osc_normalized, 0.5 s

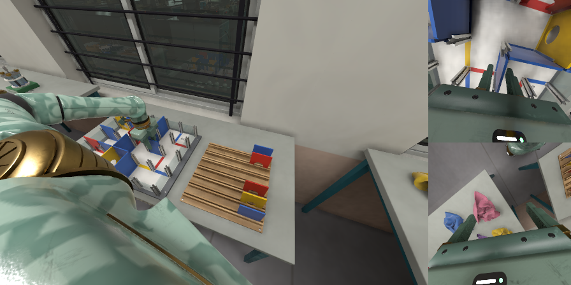R 403 -412 461, 0 0 -100, 0 100 0, 110. L 289 575 75, 0 1 -100, 94 34 0, 28. Base. Head 41 48. Camera 131 52 592, 51 44 -74, 65 -76 0

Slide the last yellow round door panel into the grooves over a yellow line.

[0.000, 0.000, 0.000, 0.000, 0.000, 0.000, -1.00, 0.003, 0.002, 0.166, 0.000, 0.000, 0.000, 0.49, 0.000, 0.000, 0.000, 0.000, 0.000]
